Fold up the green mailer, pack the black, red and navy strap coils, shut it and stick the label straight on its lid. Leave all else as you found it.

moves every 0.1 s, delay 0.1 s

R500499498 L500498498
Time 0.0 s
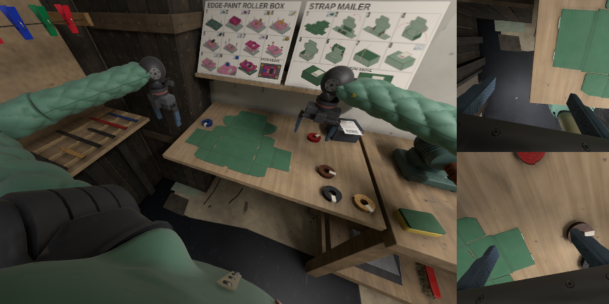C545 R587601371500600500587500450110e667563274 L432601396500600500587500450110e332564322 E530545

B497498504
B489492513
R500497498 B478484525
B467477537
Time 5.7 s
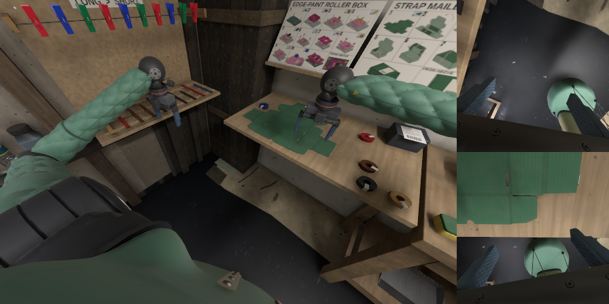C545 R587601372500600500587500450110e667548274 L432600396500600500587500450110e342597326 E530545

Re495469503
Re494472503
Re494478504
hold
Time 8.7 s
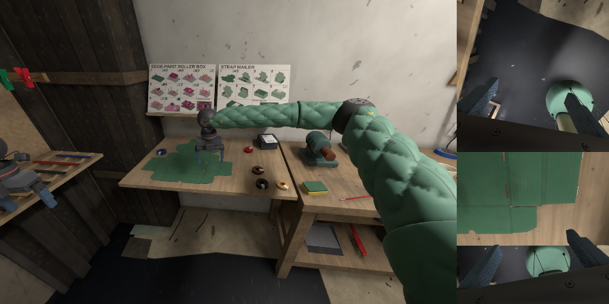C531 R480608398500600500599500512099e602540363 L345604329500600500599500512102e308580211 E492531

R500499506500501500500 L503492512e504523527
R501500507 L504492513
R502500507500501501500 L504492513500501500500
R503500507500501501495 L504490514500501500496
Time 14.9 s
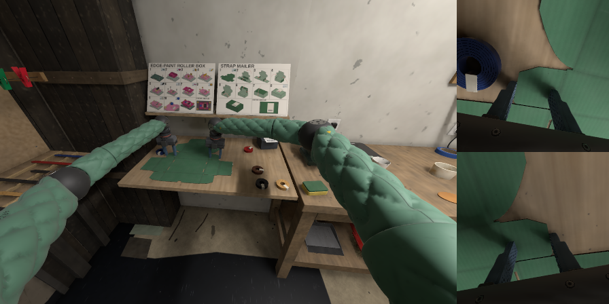C532 R480636448494600500599506490051e581559367 L408636455506600500599494490050e374585331 E492531

R496497476 L502497476
R495497469 L501497470e484507488
R495497470 L501497471
R496497481 L503496482
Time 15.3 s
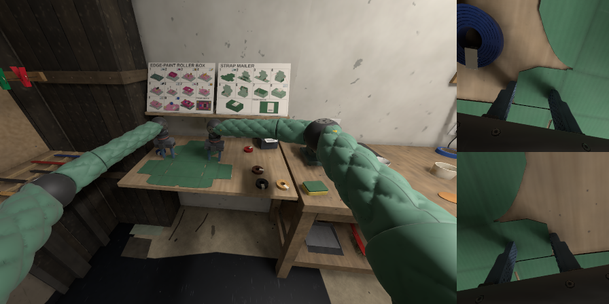C532 R479635439494600501599506490051e586558366 L408635445505600500599495490050e366587325 E492531

R498497493 L504496493
R498494499500500499500 L505493499500500501500
R497490499500500498500 L506490499500500502500
R494484499499500497500 L508484498500500503500
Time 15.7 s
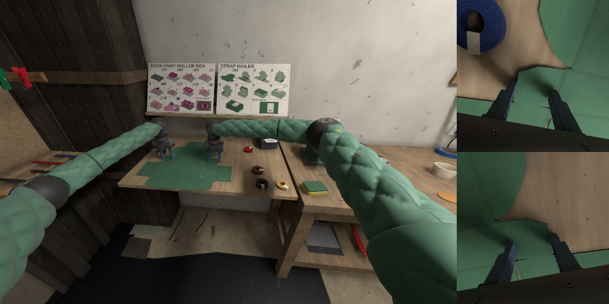C532 R479634436496600501599504490051e586556366 L407634443503600500599497490050e362586323 E492531

R492482499499500496500e476493503 L511481497500500504500
R489482499500500496500 L514482497500501504500
R486483499500500496500 L516485497500501504500
R485487499499500496500 L518487498501500504500
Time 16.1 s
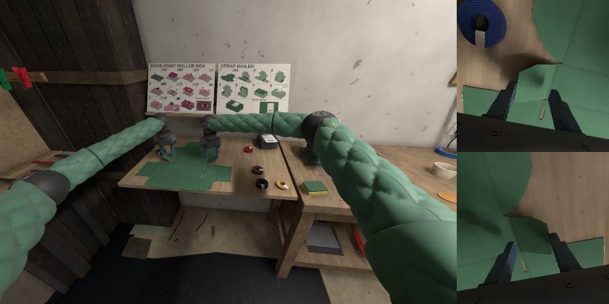C532 R476626437504600500599496490051e579550368 L411626443496600500599504490050e364582325 E492531

R484490500499500497500 L518490498500500504500
R484493500500500497500 L518493498500501503500
R486496500 L518496498
R486499500501500507500 L517498498499500493500
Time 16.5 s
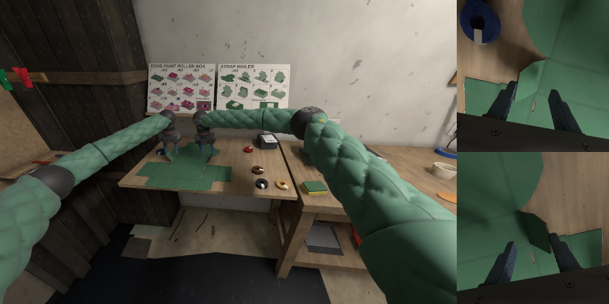C532 R470622438511599499599489490051e569547369 L416622443489599501599511490050e367580328 E492531

R487501500501500516500 L517501498498500485500
R486506500502500520500 L518505498498500480500e505517500
R483510500502500521497 L521510498498501479500
R481515500501500521500 L520515498497501479500
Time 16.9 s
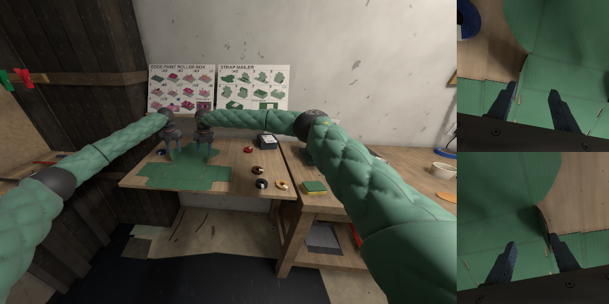C531 R465620439491600502599509490050e574551370 L421620443508600500599492490049e366582329 E492531

R481520501501500522495 L519520498497500479495
R483527501501500521495 L516526498497500478500
R487531500501500520495 L511531499497500479495
R489525500501500517500 L510525499498500483495
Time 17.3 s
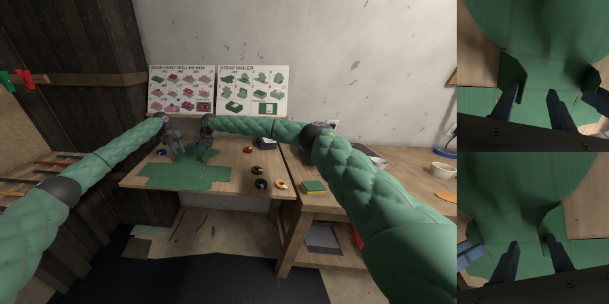C531 R457626440464593503593536491038e581561369 L428626443536593496593464491041e367590328 E492531

R493507498502500513500 L510507496500500488494
R498502494502500507500 L507502492501500494500
R500502495 L504502494
L503503498500500499500
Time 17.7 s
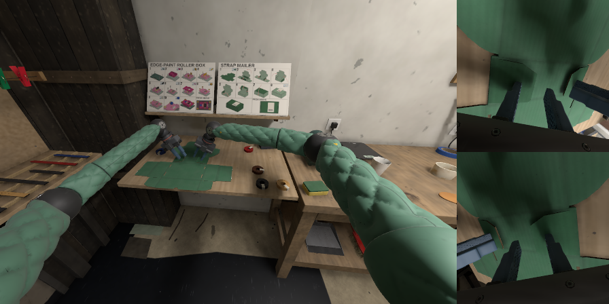C532 R455630438451587505586550492038e588571366 L432630440549587495587451491035e367600322 E492531

R500504500500500501497
hold
hold
R499502500500500500500
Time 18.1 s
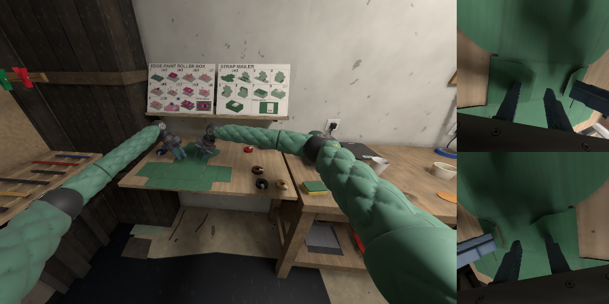C532 R455631439450586505586550491035e588572366 L432631441549587495586450491035e367600323 E492531

hold
hold
hold
R501485500500500500503 L500485500500500501500
R503469499500500498506e493485503 L498469500501500502505e504483509
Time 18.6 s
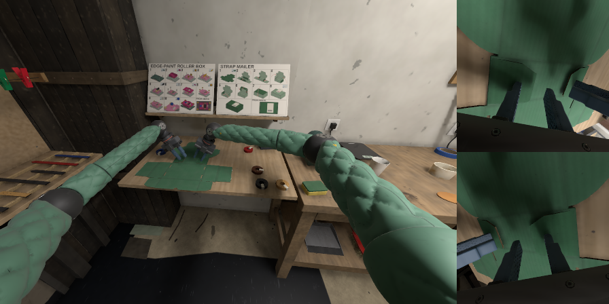C532 R455631439451587505586550491035e588572366 L432631441549587495586450491035e367600323 E492531

R508457496500500496500e495475503 L494457498501500504500e501475509
R515457491500500493506 L487457494501500507508
R528469484499500491500 L473469489501500509500
R539487478499500490503 L459487485501500510504
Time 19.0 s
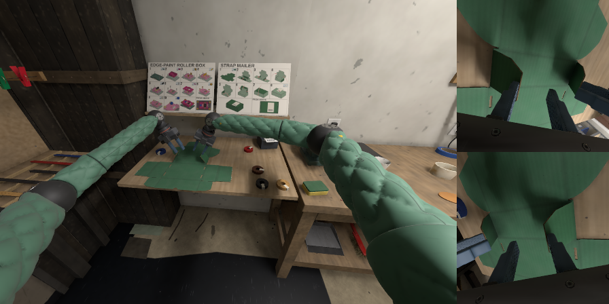C532 R458616437456590505589544491044e590560365 L429617440544590495589456491043e365590323 E492531

R545499475499500490500 L453498483501500510500
R547501473498500490500 L450501483501500510500e480491486
R546506472498500490500 L452505482501500510500
R545511472499500489500 L452509481501500510500
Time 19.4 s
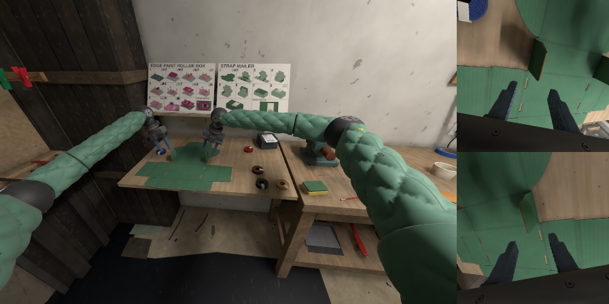C532 R475614427469595504595531490047e603554362 L410614434530595497595469490047e354586316 E492531

R542517472499500489500 L456516480501500510500
R541523472498499490503e518502493 L457521481501500511503
R539526473498500490500e514502494 L459525481501500511500
R536525475499500490500 L463524482501500509500e488504486
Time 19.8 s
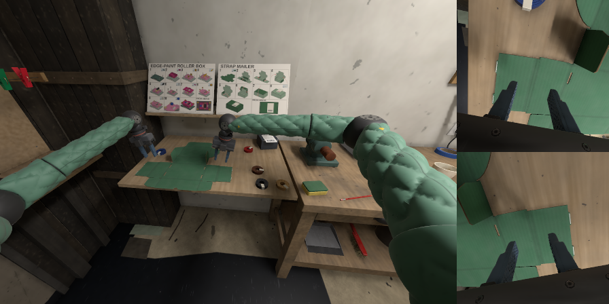C532 R493621416484599502598516490048e615552358 L390621426516599499598484490051e343586306 E492531

R523517483 L476516488500500506500
R509504493499500498500 L492503496
L502500499
R501499500
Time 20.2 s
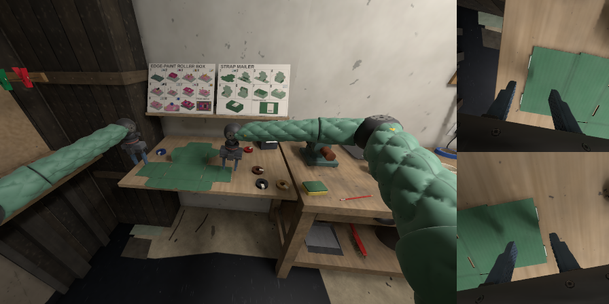C532 R503628409493600501599507490050e621551356 L379628421507600499599493490050e338586301 E492531

hold
hold
hold
R498511498 L504510497
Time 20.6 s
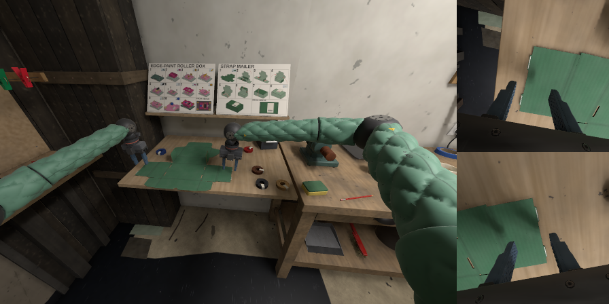C532 R503628409493600501599507490050e620551355 L379628421507600499599493490050e338586300 E492531

R496522498 L506521496
R495520498 L506519497
R496509499 L506508499
R495502499 L508501498
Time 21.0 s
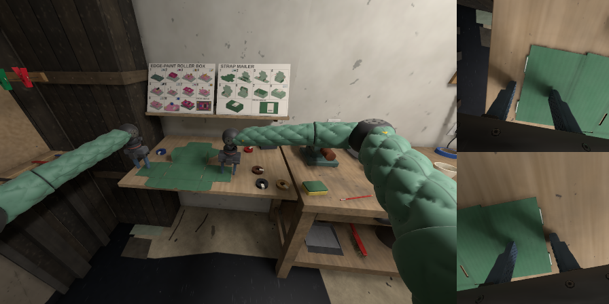C532 R501635408493600500599507490050e618554356 L381635420507600499599493490050e339589300 E492531

R494499500 L509498498
L507499499
R498499499 L503498499
R499498499 L503497499
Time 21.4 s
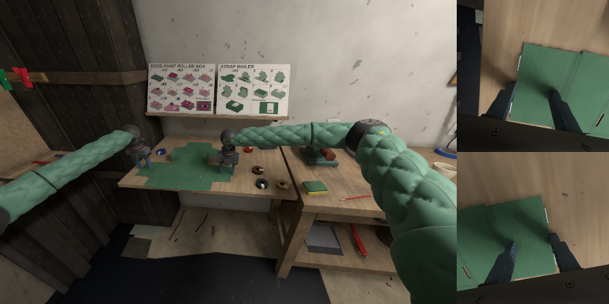C532 R499636409493600500599507490051e616555358 L383636420506600499599494490051e339590300 E492531

R499495499 L503495499
R498491499500500499500 L504490499500500501500
R497486499500500497500 L505486499501500503500
R495483499500500496500 L508482498501500504497
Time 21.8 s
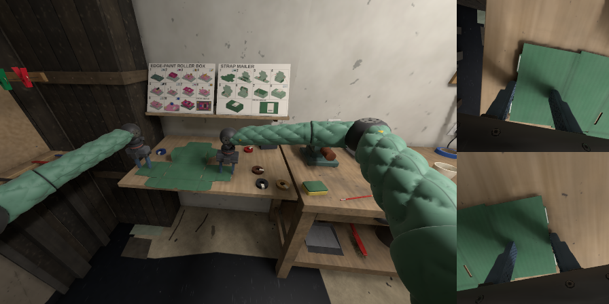C532 R499634409496600500599504490051e616554357 L383634420504600499599496490051e339589300 E492531

R492481499500500496500 L510481498500500504500
R489480499500500496500 L513480498500500504500
R487482500500499497500 L516482498500501504500
R485485500499499497500 L518485498500501503500
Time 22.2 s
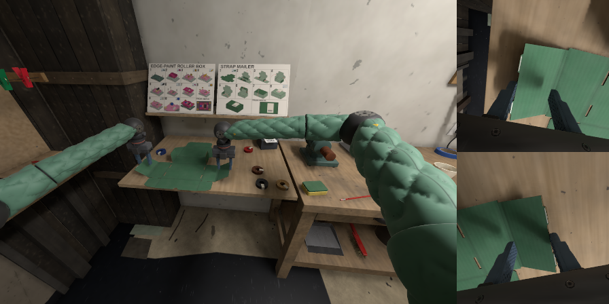C532 R495626409504600500599496490052e608548360 L386625420495600500599505490050e340585303 E492531

R483487501499500497500 L520487498501500503500
R482490501500500497500 L520490498501500503500e511496514
R481492501500500496500 L521492498500501503500
R482495501500500497500 L521495498500501503500
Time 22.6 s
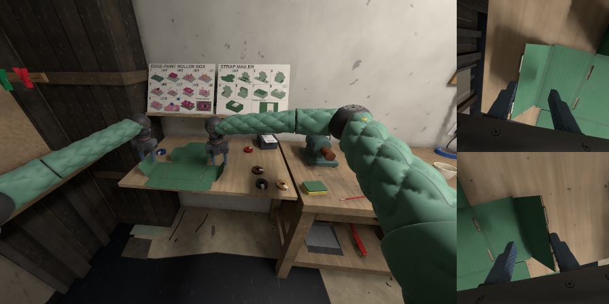C531 R489621410510599499599490490051e601545363 L392621420490599501599511490049e341583306 E492531

R484497501500500498500 L519497498500500503500
R490499500500500499500 L513499498
L507500499
R500501499
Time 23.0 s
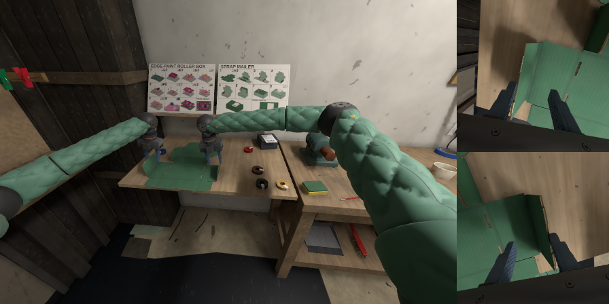C532 R484619411515599498598485490051e592543365 L398619419485599501598515491049e344582309 E492531

hold
hold
R508493495501499504500 L494493497500501496500
R513486489501499508500 L487486492500501493500
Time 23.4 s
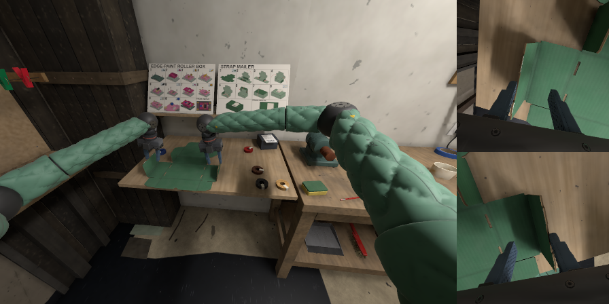C532 R485619410513599499599487490050e594543364 L397619419487599501599513490048e344582308 E492531

R507486475501500509500e525500493 L491486476500500491500
R494492461501500509500 L502492460499500492500
R484502456501500507500 L508502454499500493500e482511474
R482513459500500506500 L510513456499500493500e484512475
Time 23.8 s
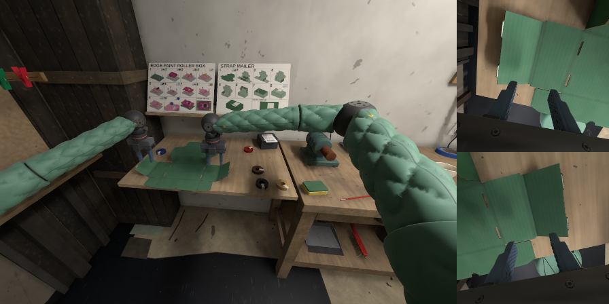C532 R484615398502600501599498490050e603542361 L395615407497600500599503490048e337583300 E492531

R484529467500500506500 L510527465499500493500
R489537478500500506500 L509536476499500494500
R495526489 L506525488
R499508496500500502500 L503508495
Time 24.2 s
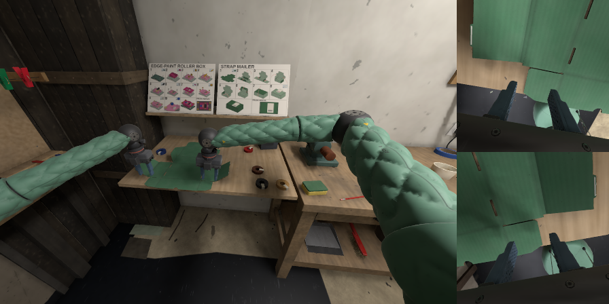C531 R478627387494600501599506490050e604549362 L399627395506600500599494490048e330588289 E492531

R501498498
hold
hold
hold
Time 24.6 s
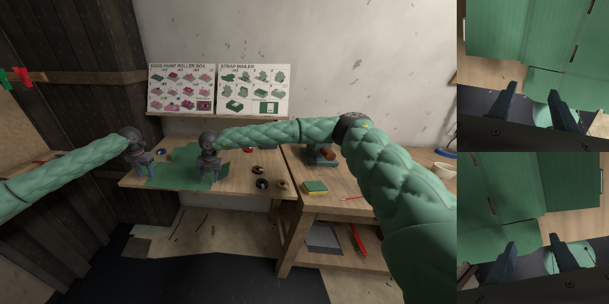C532 R478628386493600501599507490050e604551362 L399628394506600500599494490048e329589287 E492531

R501499501 L501499500
L501499500
L501499500
hold
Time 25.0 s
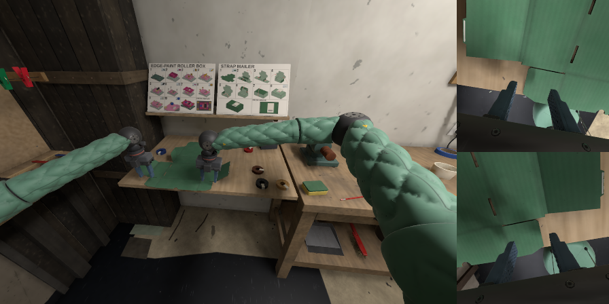C532 R478628386493600501599507490050e604551362 L399628394507600499599493490048e330589287 E492531

R501499499
hold
R500506499 L503505498
R497517499 L505517498
R496521499 L507521498
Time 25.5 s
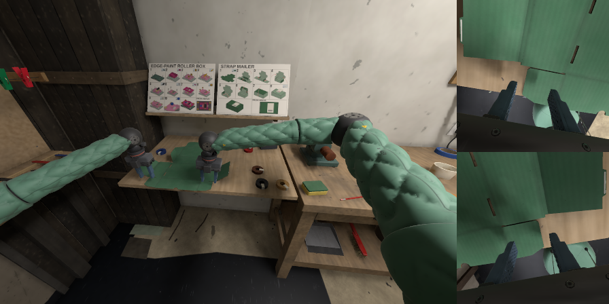C531 R477630387493600501599507490050e604551362 L400630394507600500599493490048e330590288 E492531

R496515499 L506514498
R496505499 L507504498
R494500499 L509499498
R494500499e490503503 L508499499
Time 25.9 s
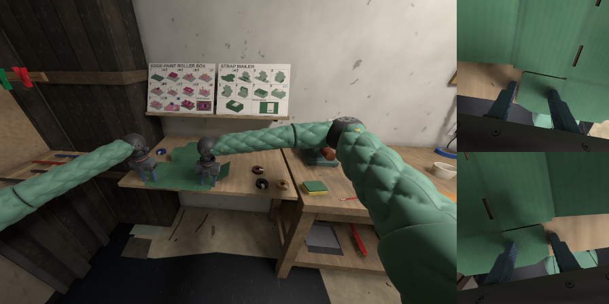C532 R475636387494600501599507490051e601555363 L402636394506600499599494490048e331593287 E492531

R496500500e492502503 L505499499e505503506
R497499500 Le504498506
R497497499 L504497499
R498494499500500501500 L505493499
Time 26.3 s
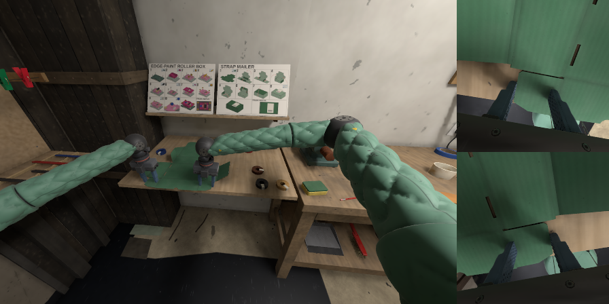C531 R474636387494600501599506490051e599554364 L403636394505600500599495490049e331592288 E492531

R498490499500500499500 L506490499500500501500
R496486499500500497500 L508487498500500503500
R493484499500500497500 L510484498501501504500
R491483500499500497500 L512483498501501504500
